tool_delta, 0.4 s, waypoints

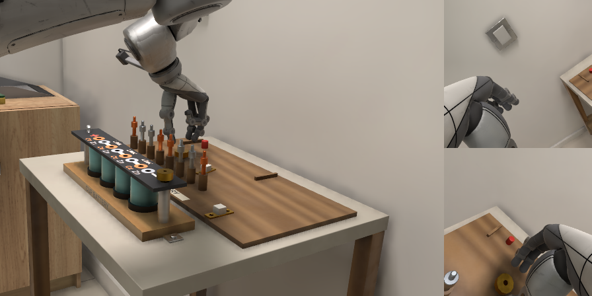R -67 284 1038, 0 100 0, 70 0 72, 42, tips 14 22 134, 26 80 135, 7 80 135, -11 43 72. L -365 38 1231, 0 100 0, -81 0 -59, 104, tips 9 10 133, 25 -112 135, 6 -113 135, -11 -113 131. Base. Camera 343, 2 28 96, 100 -7 0

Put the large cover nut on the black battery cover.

R503506531500500500501t500500500r500500499 L500500500 B500500500
